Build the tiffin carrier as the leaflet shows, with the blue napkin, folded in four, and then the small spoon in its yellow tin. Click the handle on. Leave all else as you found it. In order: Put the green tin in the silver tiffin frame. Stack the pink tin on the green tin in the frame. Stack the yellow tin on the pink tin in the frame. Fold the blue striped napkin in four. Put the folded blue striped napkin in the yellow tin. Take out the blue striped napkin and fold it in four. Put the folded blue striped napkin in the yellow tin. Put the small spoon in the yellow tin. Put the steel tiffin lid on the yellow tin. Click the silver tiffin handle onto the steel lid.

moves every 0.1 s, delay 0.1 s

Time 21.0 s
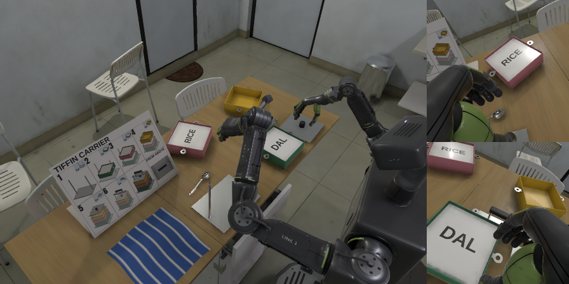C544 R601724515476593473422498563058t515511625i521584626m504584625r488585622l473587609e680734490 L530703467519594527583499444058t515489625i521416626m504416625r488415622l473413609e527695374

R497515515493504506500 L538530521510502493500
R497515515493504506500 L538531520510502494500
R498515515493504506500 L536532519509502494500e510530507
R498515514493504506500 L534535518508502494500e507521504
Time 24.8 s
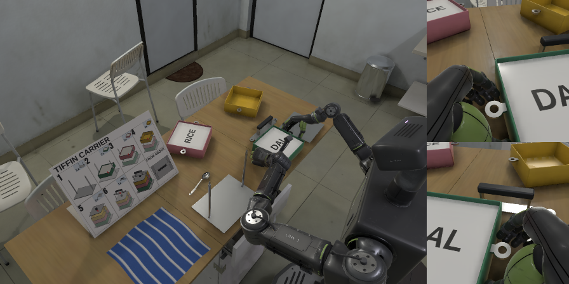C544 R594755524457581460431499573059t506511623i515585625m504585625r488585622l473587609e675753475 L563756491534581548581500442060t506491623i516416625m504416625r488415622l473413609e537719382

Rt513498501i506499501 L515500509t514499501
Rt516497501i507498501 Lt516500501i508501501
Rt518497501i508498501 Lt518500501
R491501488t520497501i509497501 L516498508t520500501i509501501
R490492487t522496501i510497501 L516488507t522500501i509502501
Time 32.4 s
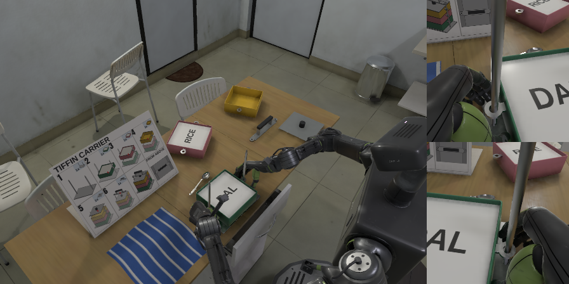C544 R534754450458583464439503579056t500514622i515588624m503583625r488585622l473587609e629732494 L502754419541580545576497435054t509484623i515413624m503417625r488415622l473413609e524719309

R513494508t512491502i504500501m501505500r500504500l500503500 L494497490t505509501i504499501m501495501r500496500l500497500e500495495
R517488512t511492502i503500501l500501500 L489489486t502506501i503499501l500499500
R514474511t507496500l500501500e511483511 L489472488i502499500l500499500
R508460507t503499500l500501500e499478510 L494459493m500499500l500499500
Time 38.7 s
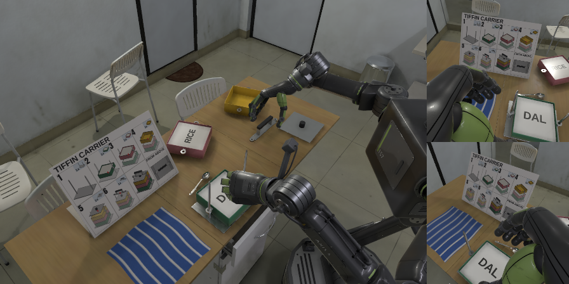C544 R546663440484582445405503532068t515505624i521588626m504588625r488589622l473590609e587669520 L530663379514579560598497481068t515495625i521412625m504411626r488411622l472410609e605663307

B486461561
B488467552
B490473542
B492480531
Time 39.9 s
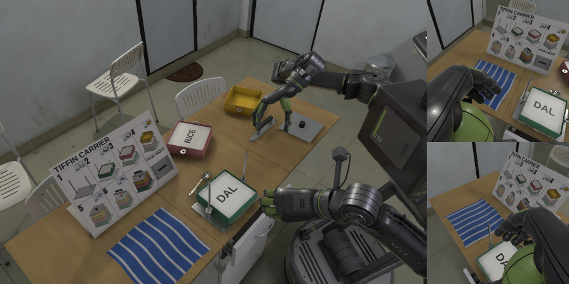C544 R549663434496582442401503511068t515505624i521588626m504588625r488589622l473590609e574668522 L547664371501578562600496503068t515495625i521412625m504411626r488411622l472410609e633662315

hold
hold
R496506508502501502500t500513500i500490499m500488500r500489500l500489500
R491514517504502504500r500488500
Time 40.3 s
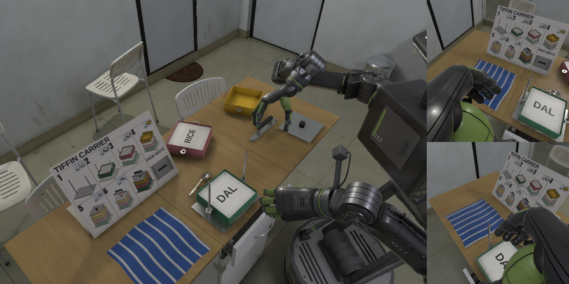C544 R549664435496582443401503511067t515505624i521588626m504588625r488589622l473590609e574669523 L547664371501578562600496503068t515495625i521412625m504411626r488411622l472410609e633662316

R485522527507503505500t500512500i500489500m500488500r500488500l500490500
R481527533509504507500t500510500i500488500m500488500r500488500l499490500
R479530536509505508500t500509500i500489500r500495500l500495500
R479531536509505508500t501508499i500496500m500498500r500495500l500495500
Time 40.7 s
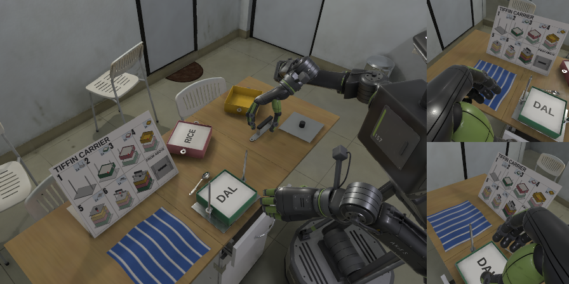C544 R541674447486587452401493516036t515521624i521572625m504572625r488572622l472574610e581674534 L547663371501578562600496503068t515495625i521412625m504411626r488411622l472410609e633662316

R479531536510505508500t500501500i500497500m500498500r500497500l500497500
R479532536510505508500t500507498i500496499m500497499
R479532536510505509500t502521494i500487497m500492498
R478532536510505509500t500505499i500497500m500499500e520505518
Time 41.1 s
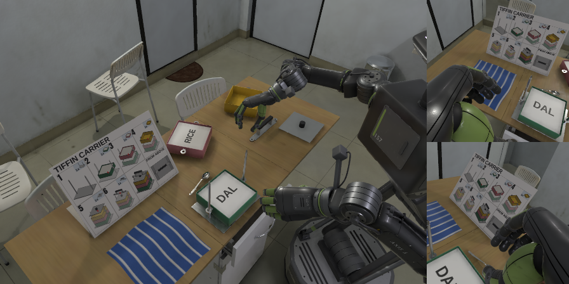C544 R531689463473590466404479520023t515528623i521566625m504567625r488569622l472571610e591678544 L547663371501578562600496503068t515495625i521412625m504411626r488411622l472410609e633662316

R478531535510505508500t501513496i500493498m500497499e518504516
R479531535510505508500t499487504i500507502m500503502e516504513
R479532535510505508500t499489503m500502501e514506510
R478532536510505509500e512507507
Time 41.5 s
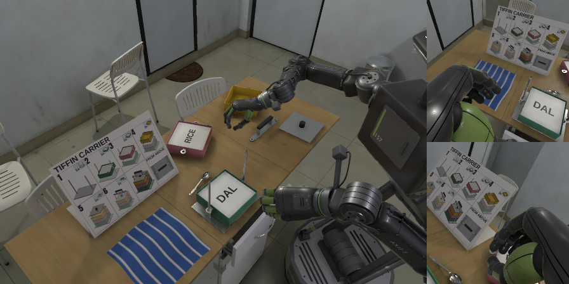C544 R521703479460590482409464523014t516535622i521563624m504566625r488568622l472570610e598680550 L547664371501579562600496503068t515495625i521412625m504411626r488411622l472410609e633663316

R479532535510505509500e510508505
R479532535510505508500e507507503
R478532535510505508500
R478532535510505508500
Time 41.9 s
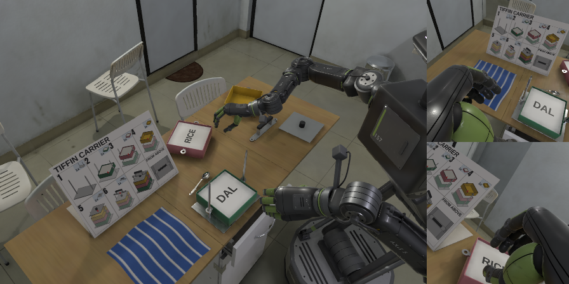C544 R510717494449586498416451522026t515526624i521567626m504567625r488568622l472570610e601683552 L547663371501579562600496503068t515495625i521412625m504411626r488411622l472410609e633663316

R480531534509505508500
R481529532509504508500
R485523525507503506500
R490516517505502504500
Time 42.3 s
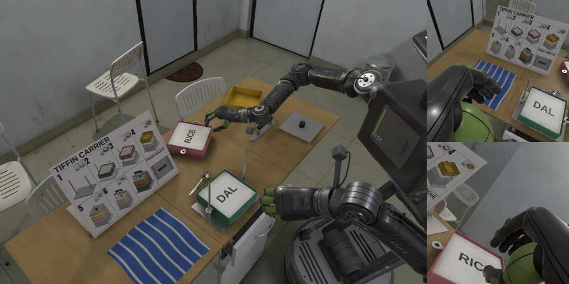C544 R501730509440579513424439520026t515526624i521567626m504567625r488568622l472570610e602689550 L547663372501579562600496503068t515495625i521412625m504411626r488411622l472410609e633663316

R495507508
R499501503501501501500
R501498500
hold
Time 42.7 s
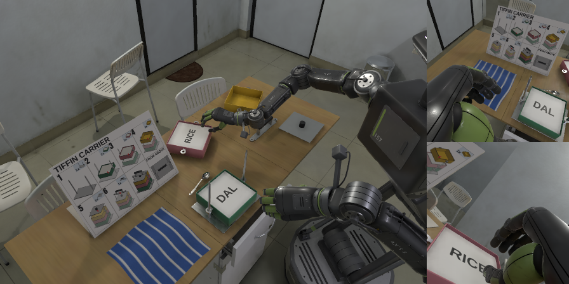C544 R498733513438577516426436519026t515526624i521567626m504567625r488568622l472570610e602690550 L547663372501579562600496503068t515495625i521412625m504411626r488411622l472410609e633662316

hold
hold
R501498499
hold
R501498499
R501498499
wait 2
R501507500
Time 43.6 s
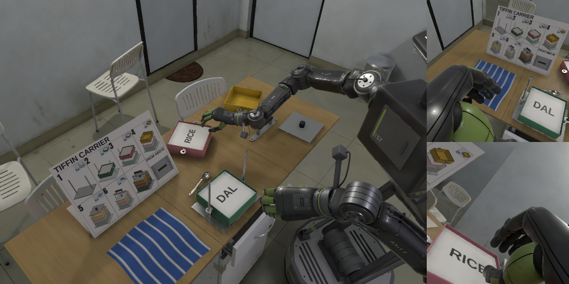C544 R498733512438577516426436519026t515526624i521567626m504567625r488568622l472570610e602690550 L547663371501579562600496503068t515495625i521412625m504411626r488411622l472410609e633662316

R501516499
R502525499
R502528499
R502526500e497510492
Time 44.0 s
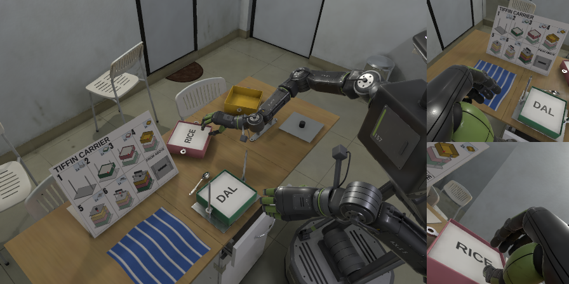C544 R499741512438577516425436519026t515526624i521567626m504567625r488568622l472570610e602695547 L547663371501579562600496503068t515495625i521412625m504411626r488411622l472410609e633663316

R501521500
R501516500
R502514500
R501507499
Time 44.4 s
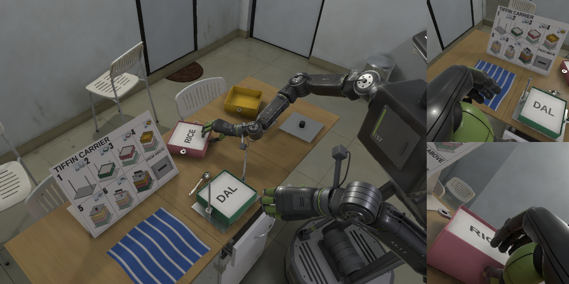C544 R499751512438577516426436519026t515526624i521567626m504567625r488568622l472570610e601698545 L547663372501579562600496503068t515495625i521412625m504411626r488411622l472410609e633662316

hold
hold
hold
Rt500505500i500495500m500495500r500494500l500495500
hold
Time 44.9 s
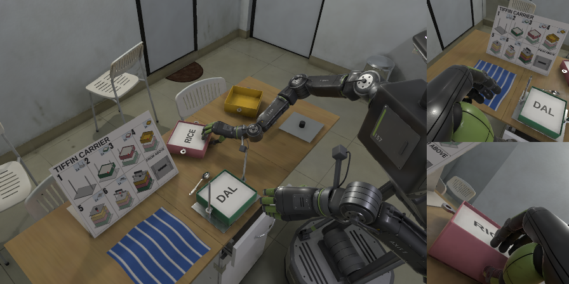C544 R499752512438577516426436519024t515527624i521566626m504566625r488567622l472569610e601699544 L547663371501579562600496503068t515495625i521412625m504411626r488411622l472410609e633662316

Rt500505500i500494500m500495500r500494500l500494500
Rt500504500i500494500m500495500r500494500l500494500
Rt500504500i500494500m500495500r500494500l500494500
Rt500504500i500494500m499500500r500494500l500494500
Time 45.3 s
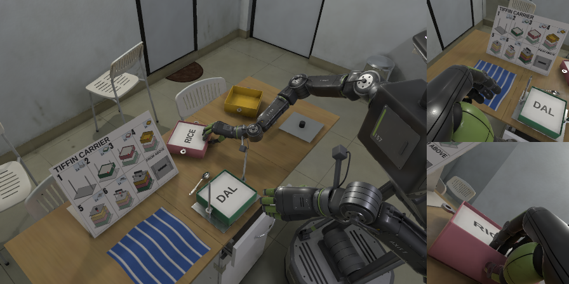C544 R499752512438577516426436519012t515533624i521559626m504561626r488559622l472561610e601699544 L547663371501579562600496503068t515495625i521412625m504411626r488411622l472410609e633662316

Rt500504500i500499499r500494500l500494500
Rt501507498i500494498m500497499l500495500
Rr500497499
Rt501507497i500493498m501495499r501496498l500498499
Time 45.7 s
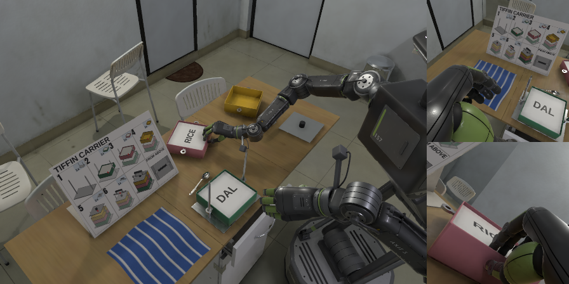C544 R499751512438577516426436519007t515536624i521557626m504559625r487556623l472555609e601699544 L547663371501579562600496503068t515495625i521412625m504411626r488411622l472410609e633662316

Rt500506498m500497499r501495498
Ri499495498r501496498l500499500
hold
R506500498
R516500494
R525500490
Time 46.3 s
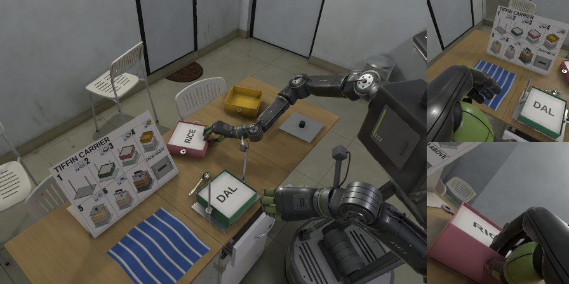C544 R500751511438577516426436519005t515537624i520556625m504558625r488556623l472554609e602698545 L547664371501579562600496503068t515495625i521412625m504411626r488411622l472410609e633662316

R529500488t501506498i500495498m500497499
R530500488t501507498i500494498
R531500487t501508498i500493498
R531499487t500509497m501497499
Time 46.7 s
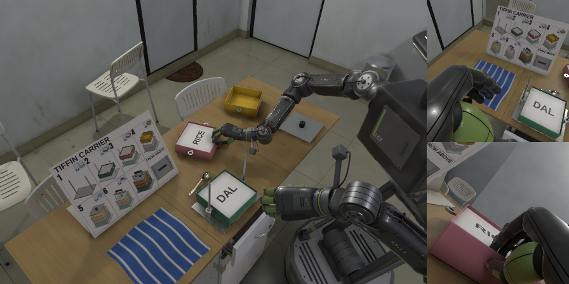C544 R512751507438577516426436519004t516538623i521556625m504558625r488555622l472554609e606699548 L547663372501579562600496503068t515495625i521412625m504411626r488411622l472410609e633662316

R530499487t500509497i500492497m501496499r500496498e505499504
R530499487499500500500t500510497i499491497e504499503
R530499487t500510496i499490496
R530500487t500512495
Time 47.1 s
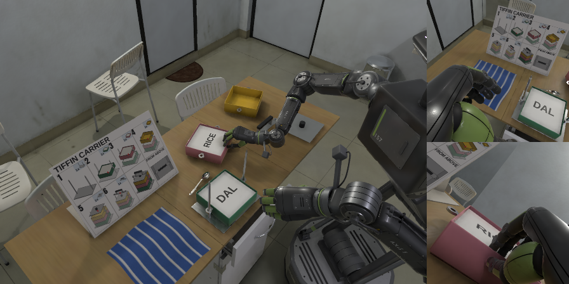C544 R524751502438577516426436520003t516539623i521556625m504557625r487554622l472554609e608698550 L547663371501579562600496503068t515495625i521412625m504411626r488411622l472410609e633662316

R530500487t501513495i500490496m500496498r501496498
R531499487
R531499487t501514495i499489496m500495498
R530499487t501516494i499487495m500495498l500499500
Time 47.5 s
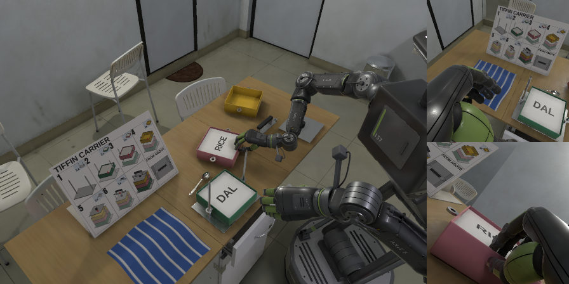C544 R537751497438577516426436520002t516539623i521556625m504557624r488554622l472554609e611701550 L547663371501579562600496503068t515495625i521412625m504411626r488411622l472410609e633662316

R530500487
R530500488t501517493i499485494m500494498r500495498
R530500488e503508496
R530500488t502519492i499484494e502509495
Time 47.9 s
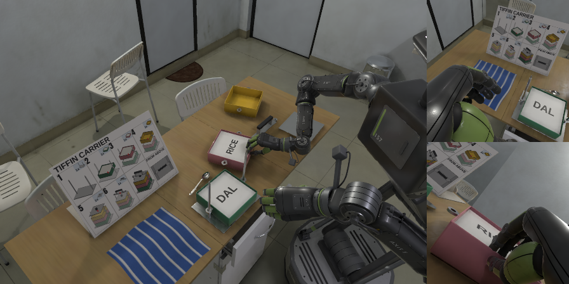C544 R549751491438577516426436520001t515540623i520556625m504557624r487554622l473553609e613704549 L547663371501579562600496503068t515495625i521412625m504411626r488411622l472410609e633662316

R529500487t502520491i500484493r501494497
R528500488
R525500490t502522490i498483492m501494497
R518500493
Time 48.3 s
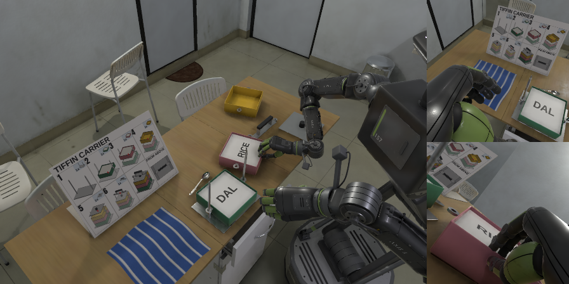C544 R561751486438577516425436520001t516540623i522555626m504556624r487554622l473553609e616709547 L547664371501579562600496503068t515495625i521412625m504411626r488411622l472410609e633663316

Rt502524489i499482492m500493497r501494497
hold
Rt503525487i500481491r501493497
Rt502527487
